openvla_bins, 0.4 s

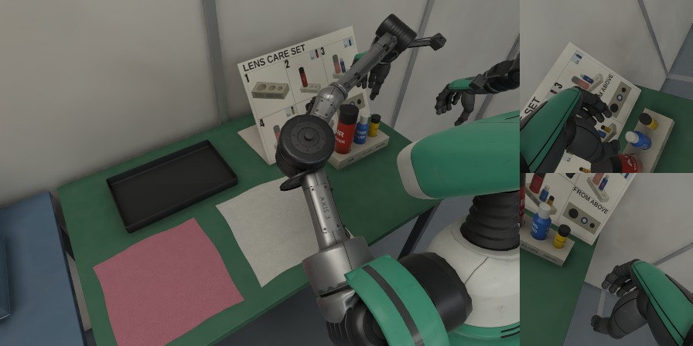R 518 -156 920, 2 70 71, -37 -65 66, 46, tips 15 16 124, 21 77 125, 4 77 125, -12 77 122, -28 79 109. L 297 -225 901, 2 69 72, -1 72 -69, 37, tips 14 -20 125, 21 -73 126, 4 -73 125, -12 -74 122, -28 -75 109. Base. Camera 707, -3 -70 -71

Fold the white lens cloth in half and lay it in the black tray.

128 128 128 128 128 128 123 128 128 128 128 128 128 128 128 128 128 128 128 128 128 128 127 128 127 128 128 128 98 128 128 128 128 128 128 128 128 128 128 128 128 128 128 128 107 203 138
